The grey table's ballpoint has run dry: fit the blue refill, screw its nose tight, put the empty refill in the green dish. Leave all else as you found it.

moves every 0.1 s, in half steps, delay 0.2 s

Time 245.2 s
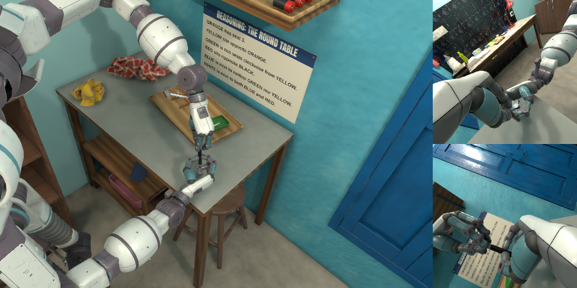C546 R509750474494475597600498506000t525542634i530568636m508556579e415747335 L507735471500600501456499590000t523455653i534435655m509437654e418630560

L504500501500586500500e559528468
L506500498501598502500
L507498496501608502500e597514440
L505504494501618502500t499492497m499504498e607508431
L505500494502622501500
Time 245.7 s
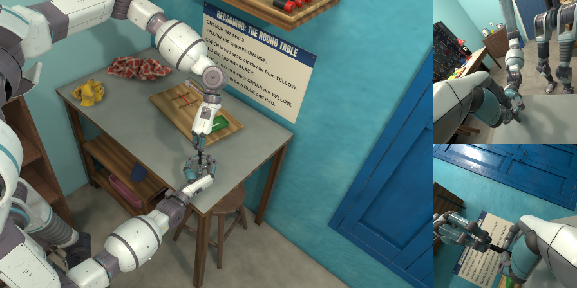C546 R509749474494475597600498506000t525543634i530569636m508556579e416747335 L508734471501600500528500596000t523455653i534435655m509437654e430638554

L505500494504622501500e598494421
L503500495504622501500e587484422
L503500495504622501500
L498502494504622501500e563480438
L498500494504610501500
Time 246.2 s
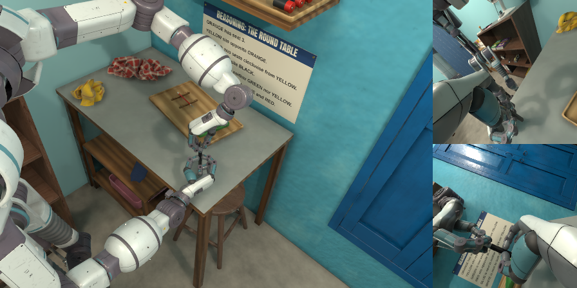C546 R509749474494475597600498506000t525543634i530569636m508556579e416747335 L509734471501600498598499519000t523454652i534435655m509437654e454638537

Rt501511496 L501498496504568501500
L499500498504526501500
hold
hold
L500500500500502500500t500493498
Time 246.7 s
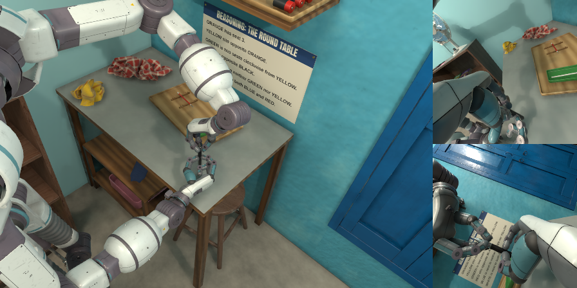C546 R509750473493475597600498506000t525543634i530569636m508556579e416747335 L508735470500600500590500457000t522454652i534435655m509437654e463634527

L499500498500504500500t499499499i500499499m500497499
L499500498500506500500t499509501i501489501m501484502
L500500500t499515501i501481500m500479500
Lt499515501i500485500m500481500
L501500502500490500500i499488499m500489499e499496502
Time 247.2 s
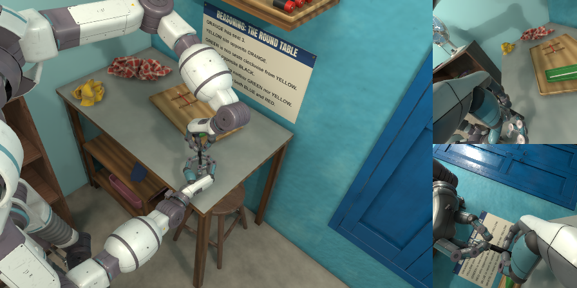C546 R509750474493475597600498506000t525543634i530568636m508556579e416747335 L508735470500600500589500454009t522458652i535429655m509428655e463634527

L501500502500452500500i499495499m500496500e489506514
L501500502500412500500
L502502506498392501500m500501500e459524544
L502500508498388501500
Rt503511495 L500498506498388501500e435512561
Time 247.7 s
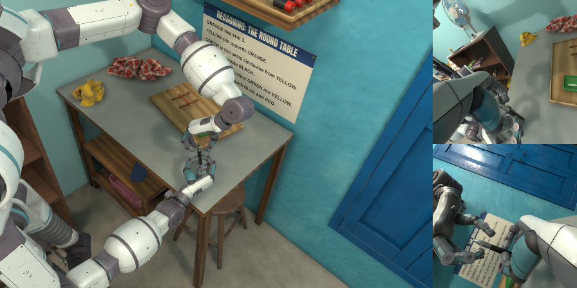C546 R509750473493475597600498506000t525543634i530568636m508556579e415747335 L509735470500600501600500495035t521470653i534414654m509413654e461636530

L497500505498388501500
L497498503498388499500e413504572
L497498505498386499500
L497498505497386497500e399492567
L497498503495390497500
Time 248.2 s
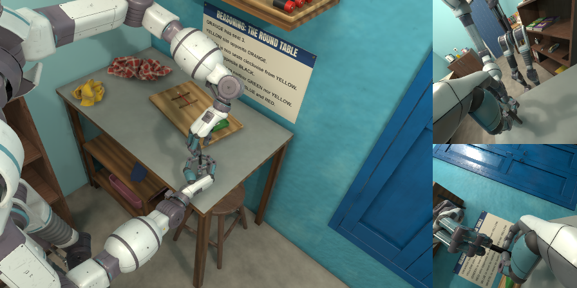C546 R509750473493475597600498506000t526543634i530568636m508556579e416747335 L508735471499600502557499582035t521470653i534414654m509414654e444639545

L496496501495402497500e414478548
L496500499497412497500
L498498499497424497500
L498498499497438497500e465468517
L498500499498446499500
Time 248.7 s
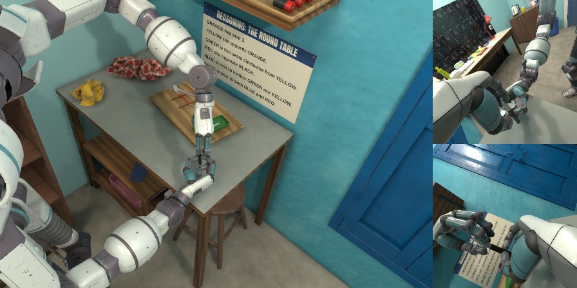C546 R509750474493475597600498506000t526543634i530568636m508556579e415747335 L508735471499600502471498596035t521470653i534414654m509414654e423634558

L498500499499450498500
L497500497499454498500e476502509
L497498497499454498500e465540515
L498500501499452498500e462554513
L497502503500448500500
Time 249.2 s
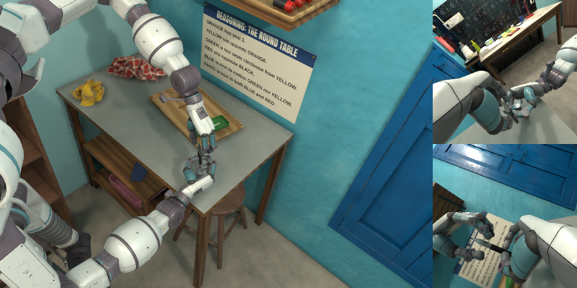C546 R509749473493475597600497506000t526543634i530568636m508556579e415747335 L507735471499600500430499572035t521470653i534414654m509414654e417628560

L500496500501442498500
L499500498501440498500
L501500498501460498500
hold
L501500502
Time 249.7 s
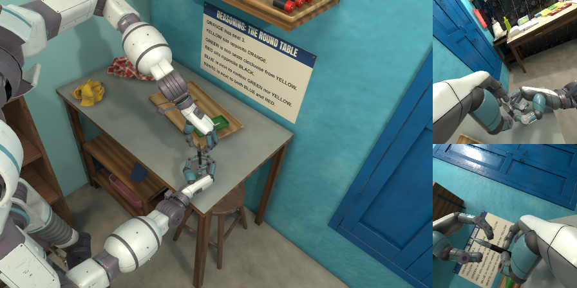C546 R509750473493475597600498506000t526543634i530568636m508556579e415747335 L507735471499600500405499530035t521470653i534414654m509414654e411640562

hold
hold
hold
L498500499
hold
L498500501
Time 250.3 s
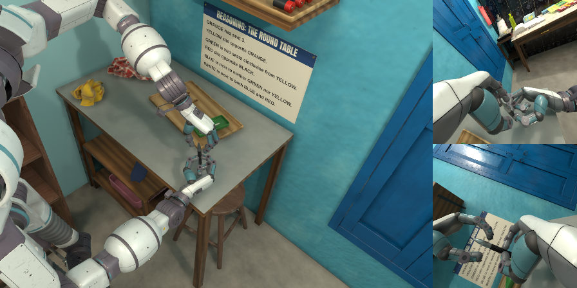C546 R509750474493475597600498506000t526543634i530568636m508556579e415747335 L507735471500600500404500528035t521470653i534414654m509414654e411642562

hold
hold
Rt503511494i499489493
Rt504516492i501485491
Ri502484490
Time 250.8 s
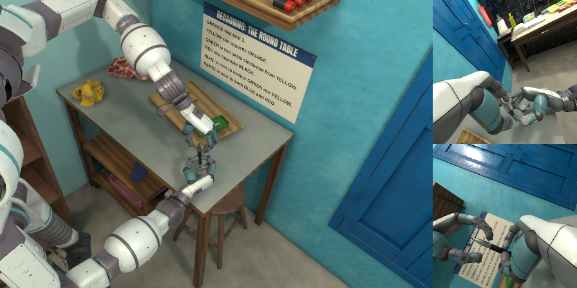C546 R509750474493475597600498506000t526543634i530568636m508556579e415747335 L507735471500600500404500528035t521470653i534414654m509414654e410642562

Rt503517492i503485491
hold
hold
Ri502484489 L507500502500498500500t500497500i500502500m500503500
L512498505500496500500t500495500i500504500m500504500
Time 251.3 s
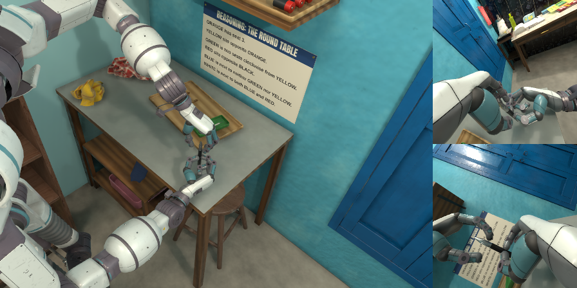C546 R509750474493475597600498506000t527543634i529569636m508556579e415747335 L507735471500600500404500528035t521470653i534414654m509414654e410642562

L510498505500494500500m500504500
L505500503500494500500t500496500i500504500m500504500
L500502500500494500500t500497500i500504500m500504500
L500500500500494500500t500497500m500504500
L500498500500496500500t500497500i500504500m500504500
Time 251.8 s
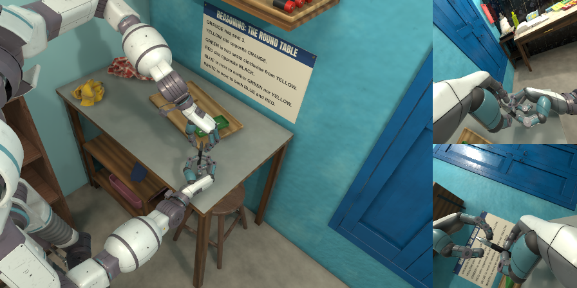C546 R509750474493475597600498506000t527543634i527569636m508556579e415747335 L508734471500600500403500525026t521465653i534418654m509419654e411642562

L500500500500496500500t500496500i500504500m500504500
L500500500500494500500m500504500
L500500500500494500500t500496500i500504500m500505500
L500500500500498500500t500496500i500504500m500505500
L500500500500504500500t500496500i500504500m500505500
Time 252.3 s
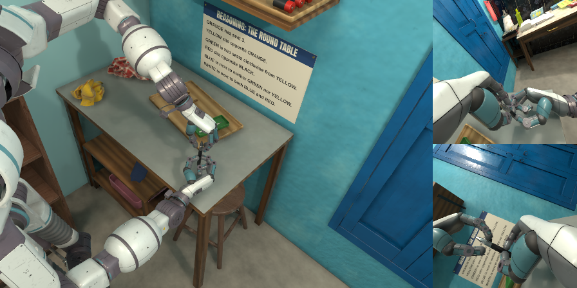C546 R509750474493475597600498506000t527543634i527569636m508556579e415747335 L508734471500600500402500520015t521460653i534424654m509425654e411643562

L500500500500506500500t500496500i500504500m500505500
L500500500500506500500t500496500i500504500m500505500
Rt502516491i504484490 L500500500500506500500t500496500i500505500m500505500
L500500500500504500500t500499500i499500500m500500499
L500500500500504500500t500496499i499501499m500500499
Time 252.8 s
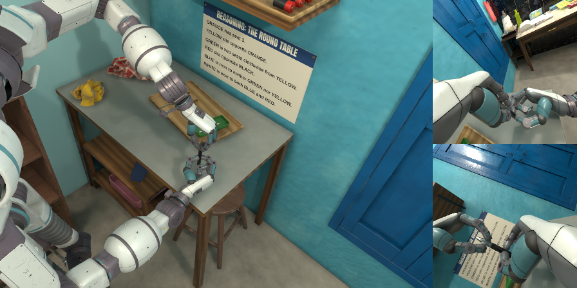C546 R509750474493475597600498506000t527543634i527569636m508556579e415747335 L508734471500600500402500521004t522455653i534429655m509432654e411643562

L500500500500510500500t501492497i499503498m500501498
L501500502500530500500m500503499e499478502
L501500502500552500500t501492497i499506498m500504499
L501500502500560500500t501492497
L502500499498558501500t501491497i498507498e524450495
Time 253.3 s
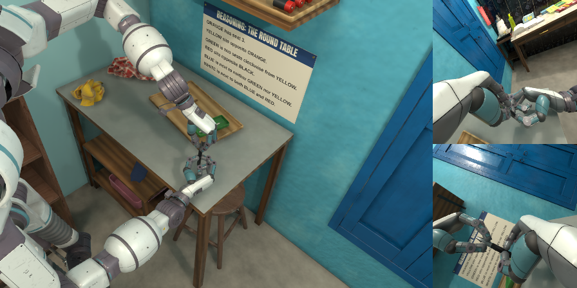C546 R509750473493475597600498506000t527543634i527569636m508556579e415747335 L508735471499600500406499533000t522453653i534430654m509434653e411641562

L502500499498554501500t501490497m499503499e533448490
L504498501500550500500i498508498
L504498501500548500500e528478488
L502500501499548502500m500501499
Rt501516492 L502500501499550502500
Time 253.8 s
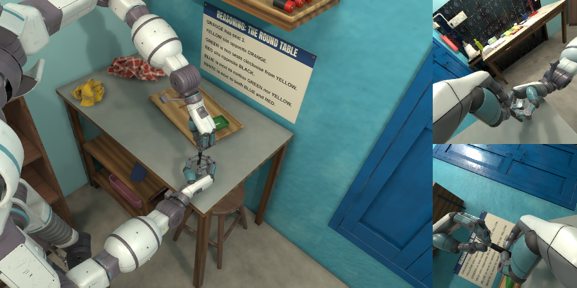C546 R509750473493475597600498506000t527543634i527569636m508556579e415747335 L509734472500600501434500575000t521452652i533430655m508437653e416630561

L500502500501558502500
L502500501500566500500e537528483
L504500499500574500500
L503500497501588502500t502490497i499509497m500501500e570524463
L503500497501602502500
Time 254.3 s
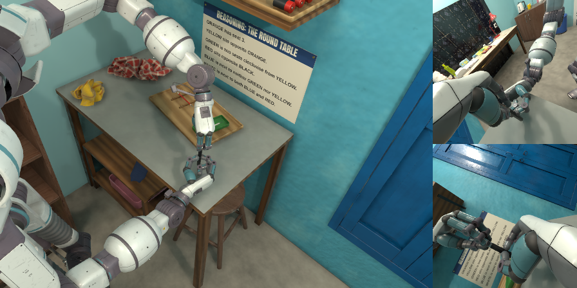C546 R509750474493475597600498506000t526543634i527569636m508556579e415747335 L509734472501600500478500598000t521452652i533430655m508437653e422634558

L505500496501610502500t501490497i499508497m500502499e598512438
L503502495502612501500
L503500495504612501500e597494427
L500500494505612503500
L500500494504612501500e580486431
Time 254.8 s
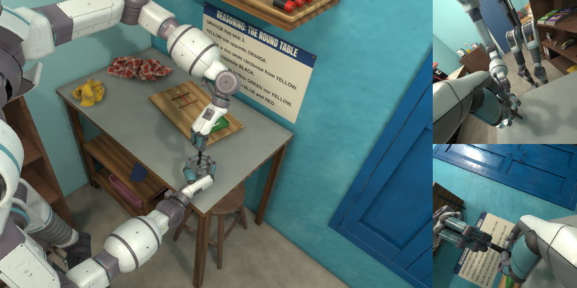C546 R509750474494475597600498506000t526543634i527569636m508556579e415747335 L510734472501600499563500578000t524450652i535431655m508439652e442639546

L498500494502612501500
Rt501516491 L498500494504614501500e554478444
L496500495504608501500
L496498495504572501500e527478471
L497500497502530501500t497494498
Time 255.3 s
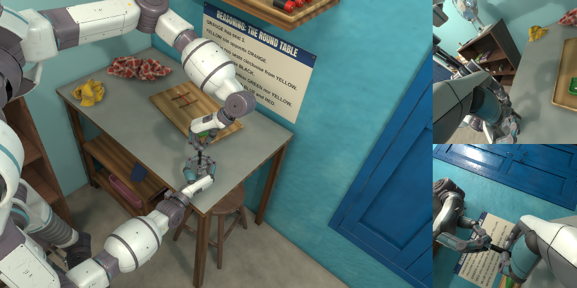C546 R509750473494475597600497506000t526543634i527569636m508556579e415747335 L510735471500600498599499488000t526448652i535431655m508441651e460636531

hold
Lm500499501
hold
Rt501515492i503486491 L498500499500498500500t496501499i499501499m501493502
Rt501514493i503487492 L498500499500496500500t496514501i500491500m501483503
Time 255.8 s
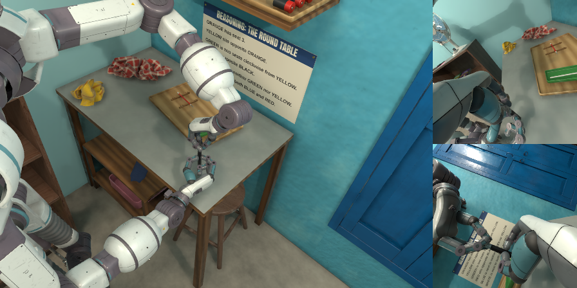C546 R509750474494475597600497506000t525543634i527568636m508556579e415747335 L510734471500600500590500457000t526447651i535431655m508442651e463633527

Rt501513493 L498500501500496500500t496522502i501482501m501477504
Rt500513493i501488492 L501500502500496500500t497524502i500488500m501473504
Rt501510494i499491494 L501500502500494500500t499515501i499488499m501478502
L500498500500494500500i498492498m501483500
Rt502508496i500492496 L499500498500494500500i498496500m500495500
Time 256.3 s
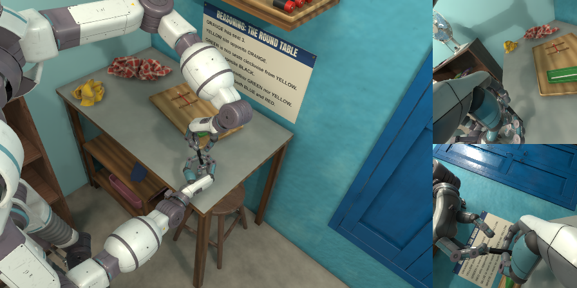C546 R509750474493475597600497506000t524542635i531568636m508556579e415747335 L510734471500600500592500460020t522462653i536418655m508426653e463634527

L500500500500494500500i499501500m500502500
L500496500500480500500m500505500
L500490500500464500500i500502500
L501486502500446500500e481502520
Ri502491495 L501482502500432500500e473500529
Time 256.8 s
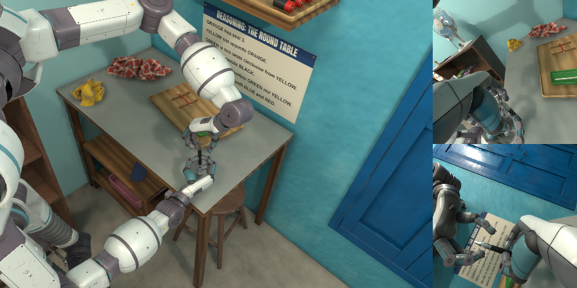C546 R509750473493475597600498506000t524543634i527569636m508556579e415747335 L510734471500600500595500469042t521473653i533411654m509410654e462635528

Rt501509496 L501472502498422501500e463498538
L499468502498416501500e452498548
L501460502498414501500e443492554
L495460506498412501500e434490559
Ri502490494 L476472526501412502500e411490572
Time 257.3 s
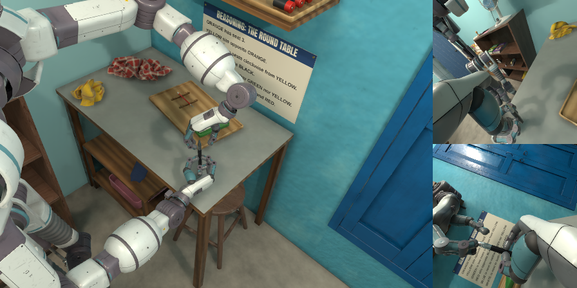C546 R509750473493475597600498506000t524543634i528569636m508556579e416747335 L510728471500600501595500530041t521473653i533412654m509411654e455634536

Rt502510495 L452486550501414504500e385490582
L423508577502416508500e359496588
L404522597503420512500e340502585
Ri501489494 L394528607502422514500e328506574
L394528607500424515500e322506561
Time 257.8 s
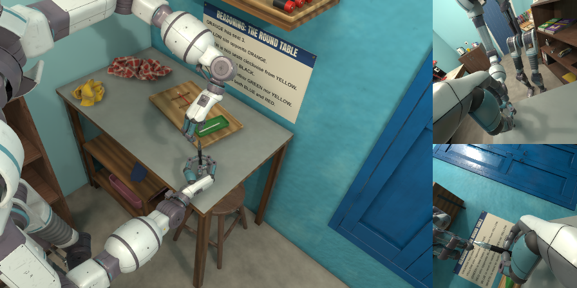C546 R509750473493475597600498506000t525543634i528569636m508556579e416747335 L501723480495600503546499589041t521473653i533412654m509411654e430632554

Rt501511495 L401526602498426515500e326504545
L408528592498432515500e341508528
L442514559498458509500e393506513
L478506523499484502500e459500504
hold
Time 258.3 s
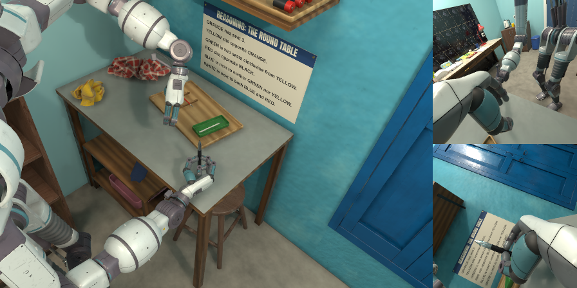C546 R509750473493475597600498506000t525543634i527569636m508556579e416747335 L476730504482598498485500599041t521473653i533412654m509411654e385633569

hold
hold
hold
R494500502 L496500501
L497500503
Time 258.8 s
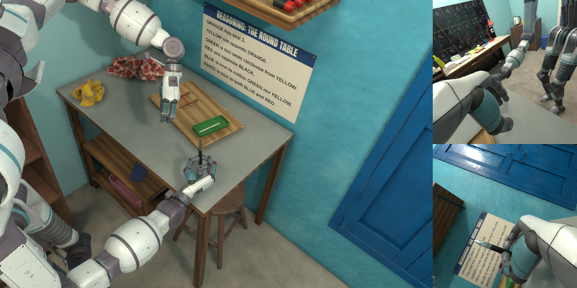C546 R510749473493475597600498506000t524543634i527568636m508556579e416747335 L471731509481598495472500596041t521473653i533412654m509411654e380633569

R498500501
L500500500
hold
hold
R504498501491490498500
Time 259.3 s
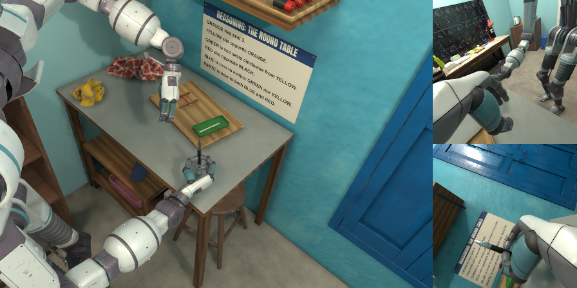C546 R508750474493475597600498506000t524543634i527569636m508556579e415747335 L470731509481598495473500596041t521473653i533412654m509411654e380633569

R506498500480478497500
R514498498474470495500e632448419
R512502499471464494500e650430422
R512500499469462493500e662412433
R510500499467462489500e662398448
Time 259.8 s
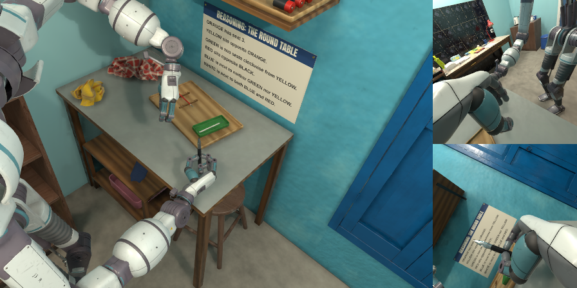C546 R509750474481486597598497519000t524543634i527569636m508556579e431742325 L470731509481598495473500596041t521473653i533412654m509411654e379633569

R511500501469462486500e655390467
R511500501469462486500e646386486
R513500500468460482500e637382503
R513498502468456478500e623384522
R512498505467452474500e612384542
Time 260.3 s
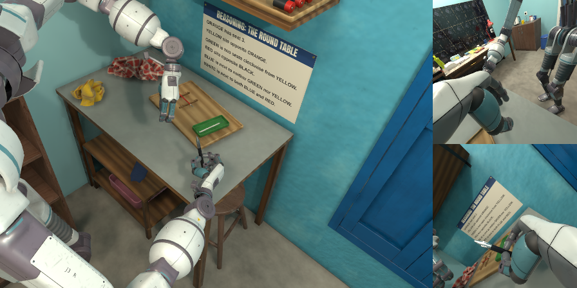C546 R509751475450513586586497550000t524543634i527569636m508556579e468718315 L470731509481598495473500596041t521473653i533412654m509411654e380633569

R509500510466448468500e606382561
R511498509466444462500e600376577
R509500510469440457500e585382590
R507498510474440454500
R505498509479440452500i503488492
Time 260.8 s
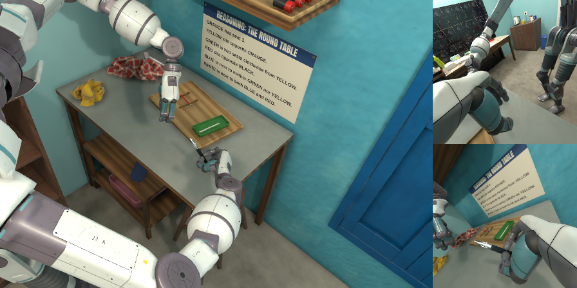C546 R511753475429548551557497582000t524543634i527569637m508556579e495690327 L470731509481598495473500596041t521473653i533412654m509411654e380633569

R500500508483440451500
R498500509489440449500
R498502509495440447500e512458563
R496508507501440448500e507472550
R495526504505446453500
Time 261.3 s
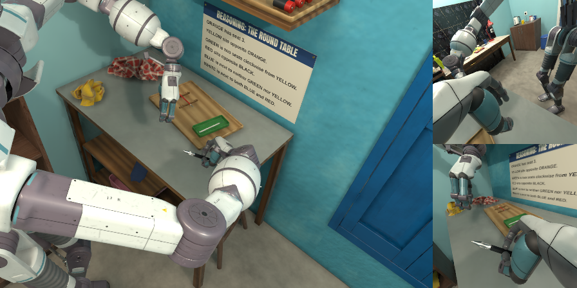C546 R512755475443582506506498600000t525543634i530569636m508556579e506670348 L470731509481598495473500596041t521473653i533412654m509411654e380633569

R496556501506456463500
R498576499503470476500
R498572501
R502554501
R500538500502500499500
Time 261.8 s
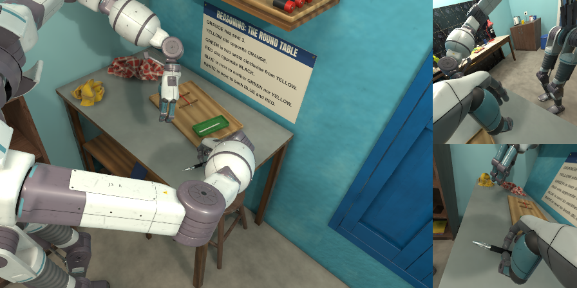C546 R512766475478597492464499593000t525543634i530569636m508556579e505671358 L470731509481598495473500596041t521473653i533412654m509411654e380633569

R498524499
R499510498
hold
hold
hold
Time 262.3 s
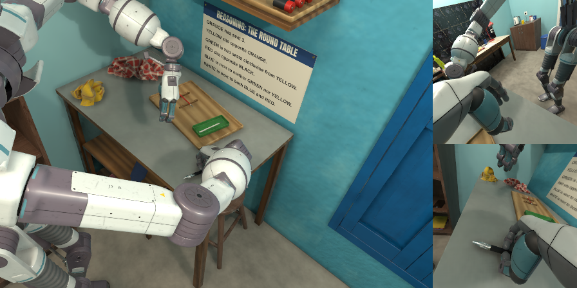C546 R513775475479597492462499593000t525543634i530569636m508556579e503676361 L470731509481598495473500596041t521473653i533412654m509411654e380633569

hold
Rt502511495
R504500499
hold
hold
R500500500
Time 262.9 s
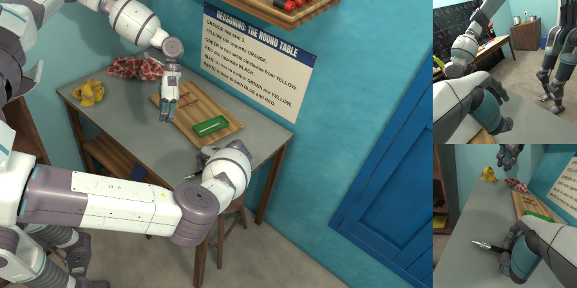C546 R513775475479598492462499593000t525543634i530569636m508556579e503676361 L470731509481598495473500596041t521473653i533412654m509411654e380633569

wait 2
R500502500
R500504500
R500506500
R500506500
R500500500
hold
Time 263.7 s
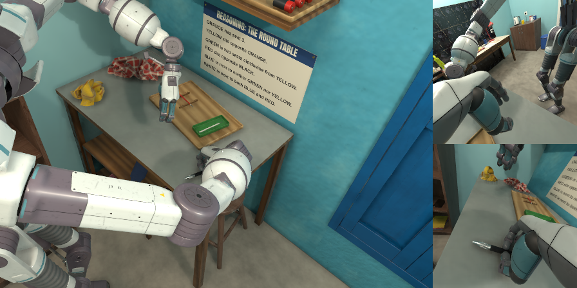C546 R513776475479598493462499593000t525543634i530568636m508556579e503677361 L470731509481598495473500596041t521473653i533412654m509411654e380633569

hold
Rt503511495
hold
hold
Ri500489493
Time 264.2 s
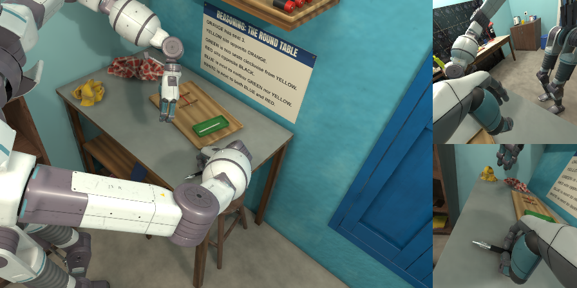C546 R513776475479598493462499593000t525543634i530568636m508556579e503677361 L470731509481598495473500596041t521473653i533412654m509411654e380633569

Rt502505498i500495497
Rt499500500i501500500
Rt500499500i501500500
Ri500501500
Rt500499500i500501500
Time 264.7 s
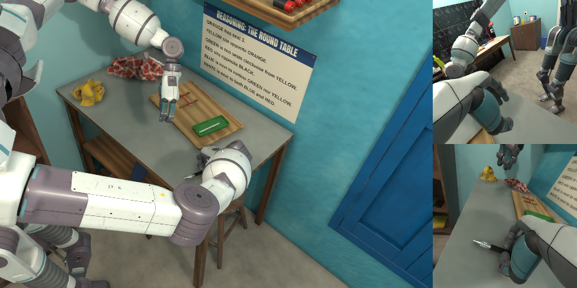C546 R513776475479598493462499593000t525542634i530569636m508556579e503677361 L470731509481598495473500596041t521473653i533412654m509411654e380633569

Rt500498500i500502500
Rt500494500i500507500m500500501
Rt499491499i498512499m500499506
Rt499490501i497513499m500500507
Rt499495500i497508500m500500507
Rt500499500i498503500m500500507
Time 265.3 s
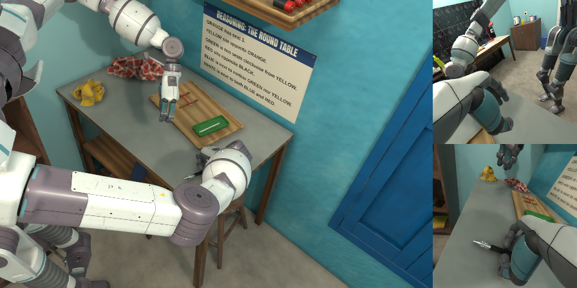C546 R513776475479598492462499593009t525536634i530576636m508556580e503677361 L470731509481598495473500596041t521473653i533412654m509411654e380633569

Rt500502499i498500500m500499506
R500492500m500499505
R500478500
R500458500
R497440497
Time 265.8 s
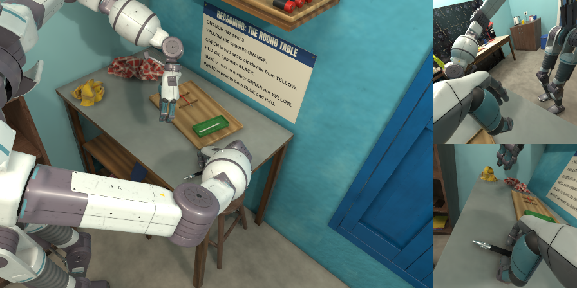C546 R513776475479598492462499593017t524532633i526584635m508555591e503676361 L470731509481598495473500596041t521473653i533412654m509411654e380633569

R487426491
R473418485
R463416480
R455416476
R457426475
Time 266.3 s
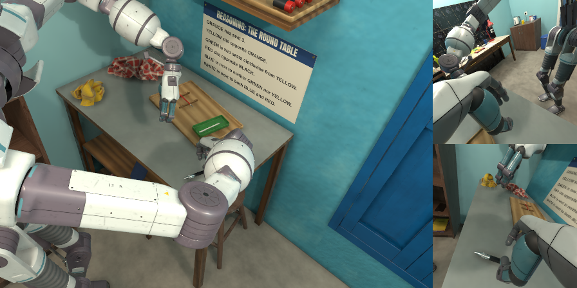C546 R510760473480598492462499593016t524533633i525584635m508554592e508665354 L470731509481598495473500596041t521473653i533412654m509411654e380633569

R462436478
R475456485
R488480493
hold
hold
